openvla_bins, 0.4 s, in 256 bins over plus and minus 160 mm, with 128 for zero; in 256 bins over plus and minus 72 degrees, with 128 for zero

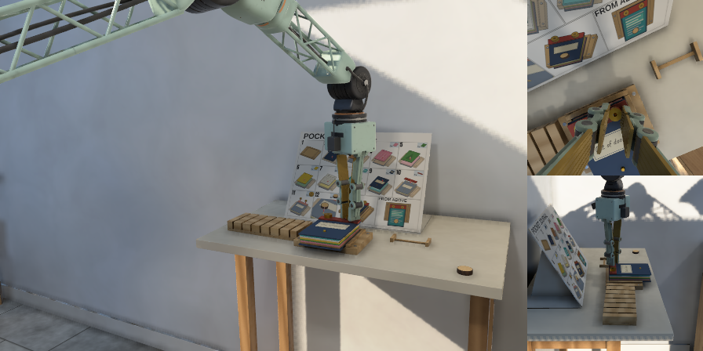R 234 95 1231, 4 98 19, 47 15 -87, 20. Base. Camera 423, -4 -98 -19

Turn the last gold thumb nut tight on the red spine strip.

127 128 128 130 189 140 0 128 128 128
